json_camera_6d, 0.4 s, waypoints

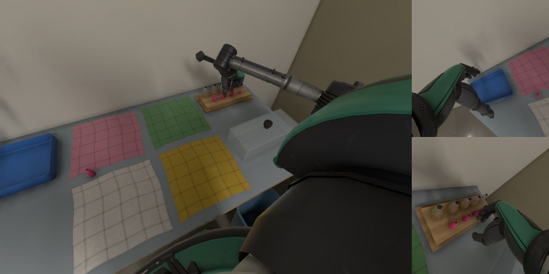R 96 -201 722, -1 60 80, 49 -69 53, 33, tips 15 23 125, 24 71 126, 7 71 126, -10 40 66, -21 39 60. L -504 -40 277, -4 62 78, 58 65 -49, 96, tips 15 12 123, 21 -106 124, 4 -106 125, -13 -107 122, -28 -104 102. Base. Head -36 49. Camera 535, 4 -62 -78
{"right": {"position": [0.096, -0.201, 0.722], "rotation": [-0.870, -0.397, 0.291, 0.493, -0.693, 0.527], "gripper": 0.033, "thumb": [0.015, 0.023, 0.125], "index": [0.024, 0.071, 0.126], "middle": [0.007, 0.071, 0.126], "ring": [-0.010, 0.040, 0.066], "little": [-0.021, 0.039, 0.060]}, "left": {"position": [-0.504, -0.040, 0.277], "rotation": [0.814, -0.436, 0.384, 0.580, 0.650, -0.491], "gripper": 0.096, "thumb": [0.015, 0.012, 0.123], "index": [0.021, -0.106, 0.124], "middle": [0.004, -0.106, 0.125], "ring": [-0.013, -0.107, 0.122], "little": [-0.028, -0.104, 0.102]}, "base": [0.000, 0.000, 0.000], "head": [-0.621, 0.848]}

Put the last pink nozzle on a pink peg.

{"right": {"position": [-0.004, -0.124, 0.652], "rotation": [-0.966, -0.217, 0.139, 0.256, -0.749, 0.611], "gripper": 0.033, "thumb": [0.015, 0.023, 0.125], "index": [0.024, 0.070, 0.126], "middle": [0.007, 0.071, 0.126], "ring": [-0.010, 0.040, 0.066], "little": [-0.021, 0.039, 0.059]}, "left": {"position": [-0.505, -0.040, 0.277], "rotation": [0.814, -0.436, 0.384, 0.580, 0.650, -0.491], "gripper": 0.096, "thumb": [0.015, 0.012, 0.123], "index": [0.021, -0.106, 0.124], "middle": [0.004, -0.106, 0.125], "ring": [-0.013, -0.107, 0.122], "little": [-0.028, -0.104, 0.102]}, "base": [0.000, 0.000, 0.000], "head": [-0.621, 0.848]}
